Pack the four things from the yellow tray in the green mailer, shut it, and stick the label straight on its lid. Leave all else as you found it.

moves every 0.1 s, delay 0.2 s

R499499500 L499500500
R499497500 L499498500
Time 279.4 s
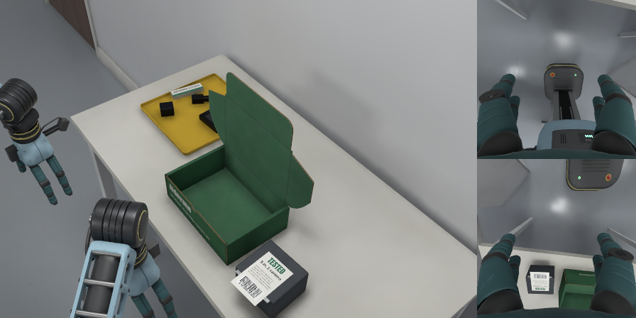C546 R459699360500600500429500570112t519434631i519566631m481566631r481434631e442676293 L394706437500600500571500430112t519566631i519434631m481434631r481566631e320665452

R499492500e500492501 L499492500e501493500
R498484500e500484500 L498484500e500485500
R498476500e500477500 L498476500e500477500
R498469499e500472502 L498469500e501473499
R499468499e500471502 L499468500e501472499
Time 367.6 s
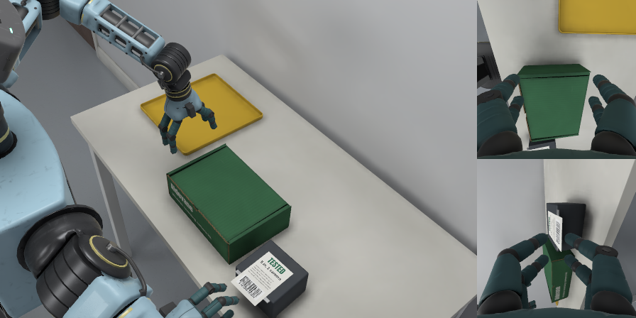C546 R495727374571531563477595479023t519480632i519520631m481520631r481480631e499667293 L472708478511599508579486559103t519559631i519440631m481441631r481559631e398623494

R524514519499500502500
R522513518
R518510516
R511506510
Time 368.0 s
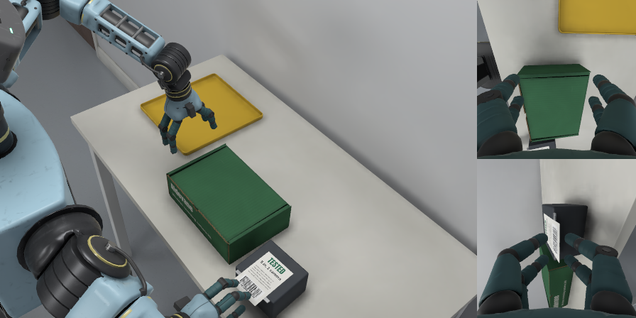C546 R501731379570533563475594478023t519480632i519520631m481520631r481480631e501668296 L472708478511599508579486559103t519559631i519440631m481441631r481559631e398623494

hold
hold
hold
hold
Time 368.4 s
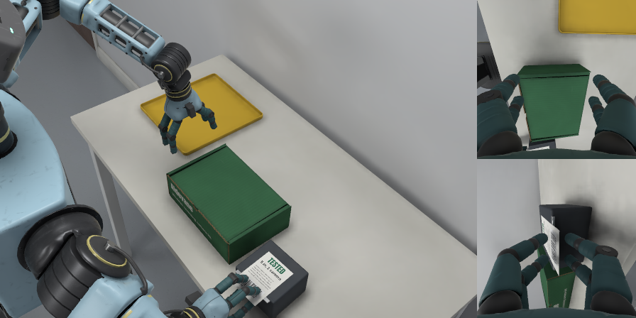C546 R506734383570534563475594477023t519480632i519520631m481520631r481480631e502669298 L472708478511599508579486559103t519559631i519440631m481441631r481559631e398623494

Rt500506500i500495500m500494500r500506500 L502499501t500488500i500512500m500513500r500488500
L505499503
Rt500506500i500495500m500494500r500506500 L507500505t500489500i500512500m500512500r500488500
Rt500506500i500495500m500494500r500506500 L507500506t500489500i500512500m500512500r500488500
Rt500506500i500495500m500494500r500506500 L507500506t500489500i500512500m500512500r500488500
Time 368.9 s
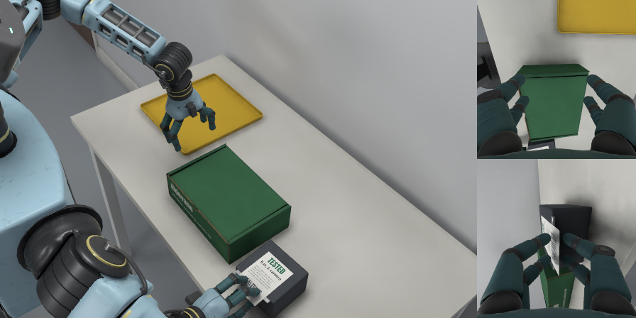C546 R506734383570534563474594477014t519485632i519516631m481515631r481484632e502669298 L473708479511599508579486559083t519549631i519450631m481451631r481550631e399624494

Rt500506499i500495500m500494499r500506499 L507499506t500489500i500512500m500512500r500488500
Rt500506499i500495500m500494499r500506499 L507499506t500488500i500512500m500512500r500488500
Rt500501500i500495500m500495500r500506500 L507499506t500488500i500512500m500512500r500488500
Ri500495500m500496500r500501500 L508500506t500488500i500512500m500512500r500488500
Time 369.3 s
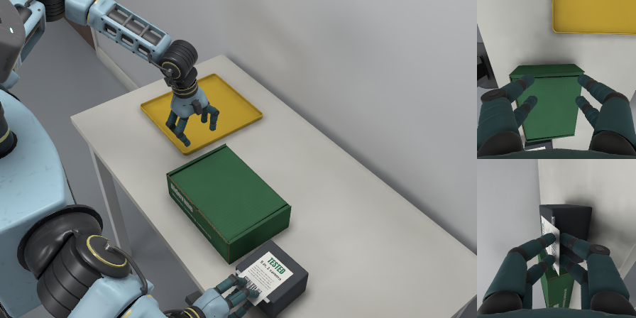C546 R506734383570534563474594477003t519492631i519510631m481509631r481491631e502669298 L475708481511599508579486559056t519536631i519463631m481464631r481537631e400624493

R499499500t500503499i500498499m500497499r500503499 L508500506t500489500i500512500m500512500r500488500
R499494499t500507497i500494497m500493496r500508496 L508500506t500496499i500505499m500505499r500495499
R498486499t500510495i500490494m500489494r500513493 L508499506t500496500i500504500m500504500r500496500
R496479497t500510495i500489494m500488494r500513493 L507499506t500497499i500504499m500504499r500496499
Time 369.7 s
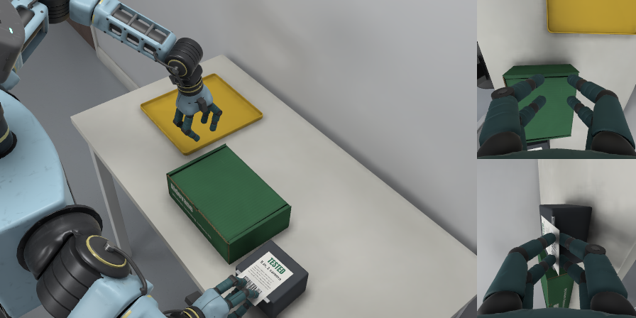C546 R506734383570534563475594477000t519492632i519507631m481507632r481492632e502669298 L478708483511599508579486559031t519523631i519475631m481476631r481524631e402625493

R493473495501500499500 L506499505t500493499i500509498m500509498r500491498
R490466492505500494500 L504499503t500498500i500502500m500502500r500498500
R488462493510500488500 Lt500502501m500499501
R486462501513501484500 L500500501
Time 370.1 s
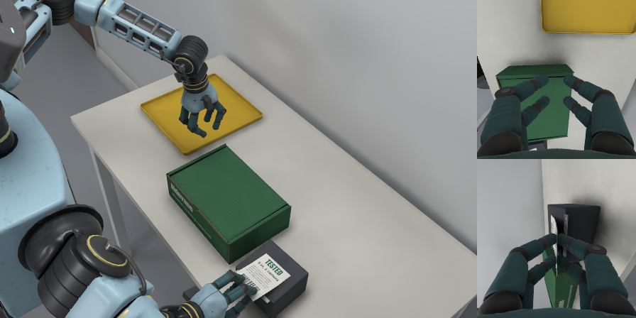C546 R505727382570534563475594478000t519494630i519506630m481506630r481494630e501666296 L481708485511599508579486559017t519516630i519483630m481483630r481517630e404626493

R485465513512503484500e505522519
R485475530506506491500e510534537
R486486544500508499500
R488494554494506507500
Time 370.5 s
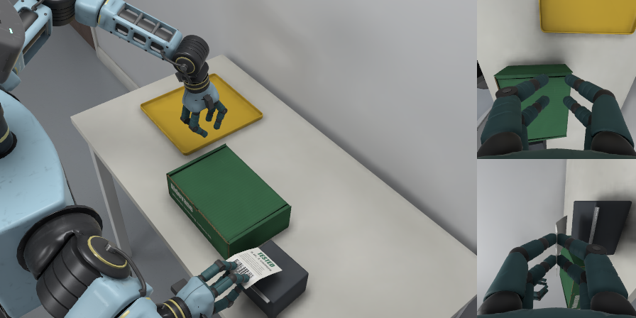C546 R501714383575514564490599490000t519494630i519506630m481506630r481494630e501667295 L482708486511599508579486559022t519519631i519481631m481481631r481518631e405626492

R488498557491503511500
R488499557490498514500
R488500556491496514500
R489500556494496511500e503514551
